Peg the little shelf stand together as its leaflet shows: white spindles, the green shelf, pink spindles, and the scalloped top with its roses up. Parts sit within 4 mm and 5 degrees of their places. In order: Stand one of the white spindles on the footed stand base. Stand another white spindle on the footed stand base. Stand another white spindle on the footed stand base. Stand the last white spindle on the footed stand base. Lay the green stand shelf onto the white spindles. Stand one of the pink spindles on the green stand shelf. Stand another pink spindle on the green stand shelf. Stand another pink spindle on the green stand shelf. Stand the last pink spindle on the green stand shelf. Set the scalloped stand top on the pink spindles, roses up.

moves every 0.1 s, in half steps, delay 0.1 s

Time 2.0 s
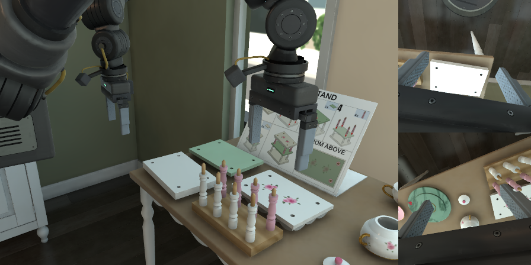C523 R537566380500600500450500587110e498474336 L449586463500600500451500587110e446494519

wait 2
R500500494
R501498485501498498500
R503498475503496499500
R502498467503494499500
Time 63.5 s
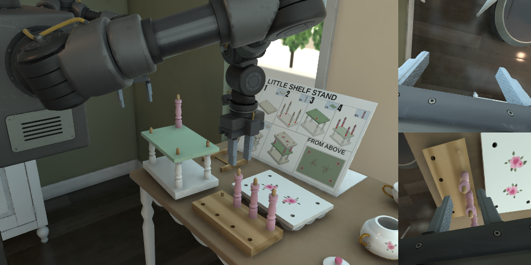C523 R530602443500600500579500561041e538504390 L441604567512598484421500439110e374517580

R500554500
R500576500501500498500
R500586500
R500582500e511574508
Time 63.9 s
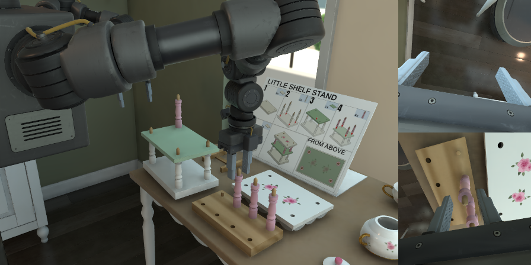C523 R530612443500600500579500561041e540511392 L441604567512598484421500439110e374517580

R500564500e508564507
R500544500500500500460
R502522501
R498512499
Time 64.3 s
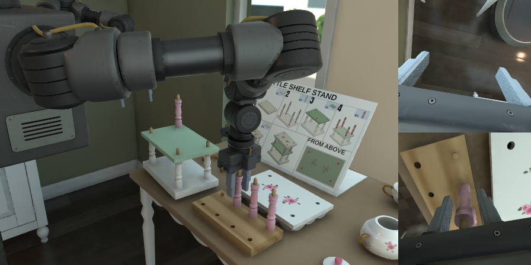C523 R530626444500600500579500561041e541522394 L441604567512598484421500439110e374517580

hold
hold
hold
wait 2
R500486500
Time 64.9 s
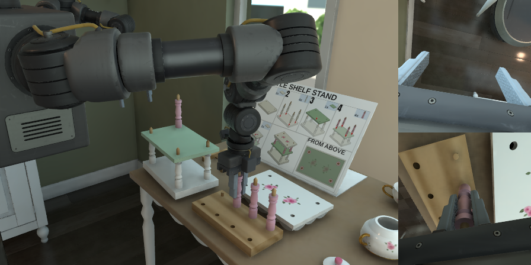C523 R530627443500600500579500561021e541523394 L441604567512598484421500439110e374517580

R500468500
R499444502
R493428505
R476418519
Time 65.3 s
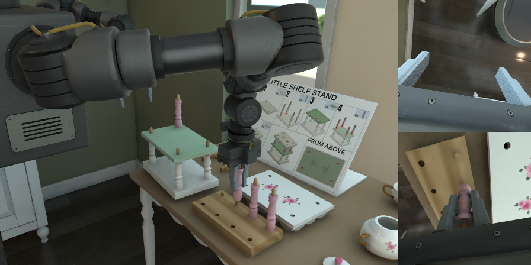C523 R530619444500600500579500561021e541520393 L441604567512598484421500439110e374517580

R458418534500502500500
R444424549
R434432558e474446564
R427442563499504502500
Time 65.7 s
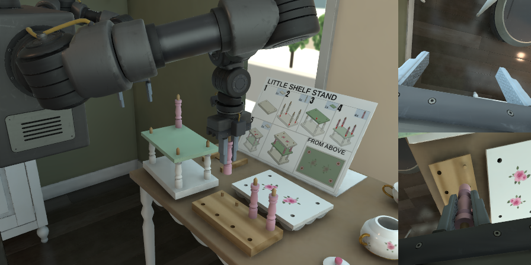C523 R521603451500600501580499561021e539509397 L441604567512598484421500439110e374517580

R425450562
R422458564500504500500
R420464568500504500500
R419472570500504500500
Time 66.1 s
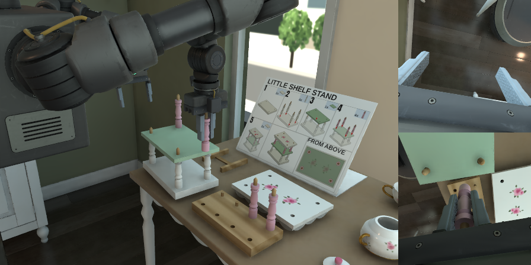C523 R506594464501600500581500558021e533501412 L441604567512598484421500439110e374517580

R419476570500504500500
R418480571500504500500e445482584
R418482571500504500500e441484582
R416486570502504501500e438490580
